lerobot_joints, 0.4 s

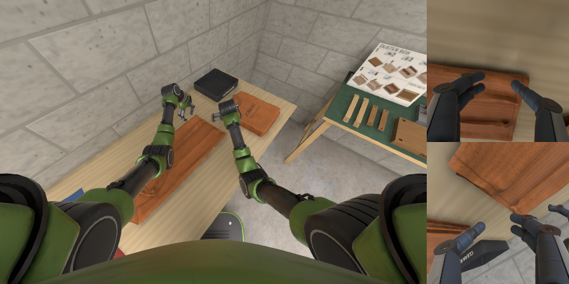R joints -17 25 89 -22 -87 -78, 694 -31 85, 42 44 -79, -28 89 35, 43, tips 0 -30 146, 12 29 147, -12 29 147. L joints -1 40 64 25 -73 142, 741 166 62, -3 -1 -100, 78 -63 -2, 44, tips 0 31 146, 12 -30 146, -12 -30 147. Torso joints 570. Base. Head 0 58. Camera 104 1 761, 53 0 -85, 0 -100 0
{"right_j1.pos": -17.2, "right_j2.pos": 24.7, "right_j3.pos": 88.8, "right_j4.pos": -22.0, "right_j5.pos": -87.2, "right_j6.pos": -77.5, "right_grip.pos": 34, "right_thumb_x.pos": 0.0, "right_thumb_y.pos": -30.5, "right_thumb_z.pos": 145.8, "right_index_x.pos": 11.5, "right_index_y.pos": 29.0, "right_index_z.pos": 147.0, "right_middle_x.pos": -11.5, "right_middle_y.pos": 29.4, "right_middle_z.pos": 146.9, "left_j1.pos": -0.9, "left_j2.pos": 39.6, "left_j3.pos": 63.7, "left_j4.pos": 24.8, "left_j5.pos": -73.1, "left_j6.pos": 141.6, "left_grip.pos": 35, "left_thumb_x.pos": 0.0, "left_thumb_y.pos": 31.2, "left_thumb_z.pos": 145.8, "left_index_x.pos": 11.5, "left_index_y.pos": -30.1, "left_index_z.pos": 146.4, "left_middle_x.pos": -11.5, "left_middle_y.pos": -29.5, "left_middle_z.pos": 146.7, "t1.pos": 569.6, "forward.pos": 0.0, "left.pos": 0.0, "turn_left.pos": 0.0, "pan.pos": 0.0, "tilt.pos": 58.0}

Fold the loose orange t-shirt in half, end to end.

{"right_j1.pos": -19.0, "right_j2.pos": 26.4, "right_j3.pos": 85.6, "right_j4.pos": -24.8, "right_j5.pos": -87.7, "right_j6.pos": -96.0, "right_grip.pos": 35, "right_thumb_x.pos": 0.0, "right_thumb_y.pos": -31.1, "right_thumb_z.pos": 145.8, "right_index_x.pos": 11.5, "right_index_y.pos": 30.0, "right_index_z.pos": 147.0, "right_middle_x.pos": -11.5, "right_middle_y.pos": 29.3, "right_middle_z.pos": 146.9, "left_j1.pos": -3.3, "left_j2.pos": 41.7, "left_j3.pos": 59.5, "left_j4.pos": 22.5, "left_j5.pos": -70.9, "left_j6.pos": 143.4, "left_grip.pos": 35, "left_thumb_x.pos": 0.0, "left_thumb_y.pos": 31.0, "left_thumb_z.pos": 145.7, "left_index_x.pos": 11.5, "left_index_y.pos": -29.9, "left_index_z.pos": 146.4, "left_middle_x.pos": -11.5, "left_middle_y.pos": -29.4, "left_middle_z.pos": 146.6, "t1.pos": 569.6, "forward.pos": 0.0, "left.pos": -0.1, "turn_left.pos": 0.0, "pan.pos": 0.0, "tilt.pos": 58.0}
